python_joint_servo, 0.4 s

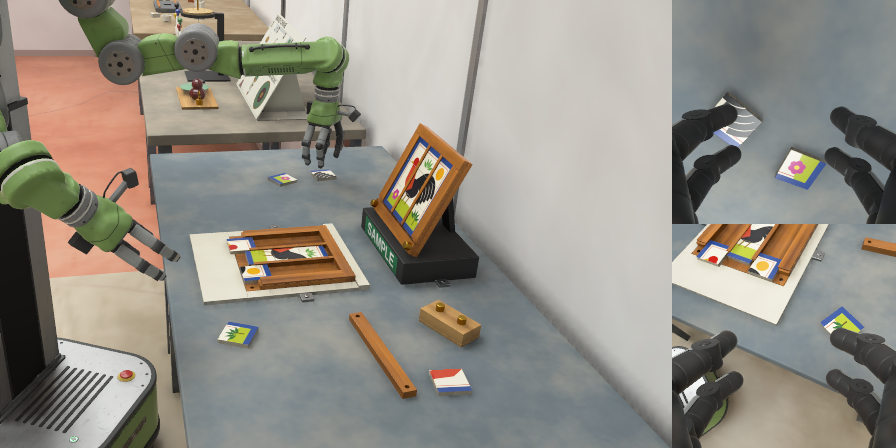R joints 43 -10 70 53 107 -145 70, 500 -344 945, 40 58 -71, 82 -57 0, 70, tips 18 -43 146, 18 43 145, -18 43 146, -18 -43 145. L joints 18 25 65 6 40 -118 100, 601 362 882, -1 0 -100, -20 -98 0, 70, tips 18 42 145, 18 -43 145, -18 -43 145, -18 42 146. Torso joints 671. Base. Camera 994 -1252 1510, -19 88 -44, 97 24 7
right.servo_j([0.745, -0.167, 1.216, 0.925, 1.866, -2.539, 1.218])
right.gripper.move(0.070)
right.move_thumb(0.018, -0.043, 0.146)
right.move_index(0.018, 0.043, 0.145)
right.move_middle(-0.018, 0.043, 0.146)
right.move_ring(-0.018, -0.043, 0.145)
left.servo_j([0.309, 0.431, 1.140, 0.098, 0.698, -2.063, 1.752])
left.gripper.move(0.070)
left.move_thumb(0.018, 0.042, 0.145)
left.move_index(0.018, -0.043, 0.145)
left.move_middle(-0.018, -0.043, 0.145)
left.move_ring(-0.018, 0.042, 0.146)
torso.move(0.671)
base.move(0.000, 0.000, 0.000)

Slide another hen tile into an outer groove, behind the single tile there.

right.move_thumb(0.018, -0.043, 0.145)
right.move_middle(-0.018, 0.042, 0.145)
right.move_ring(-0.018, -0.042, 0.145)
left.servo_j([0.406, 0.621, 0.932, 0.024, 0.617, -1.916, 2.092])
left.move_thumb(0.018, 0.043, 0.146)
left.move_ring(-0.018, 0.042, 0.145)
